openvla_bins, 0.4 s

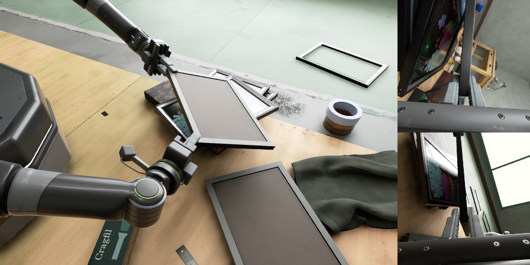R -14 22 615, 38 -47 80, 35 -73 -59, 16. L -85 -188 834, 61 65 -44, 35 -73 -59, 15. Camera 647, 0 -71 -70

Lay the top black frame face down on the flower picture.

128 128 128 128 128 128 92 128 128 128 128 129 128 0
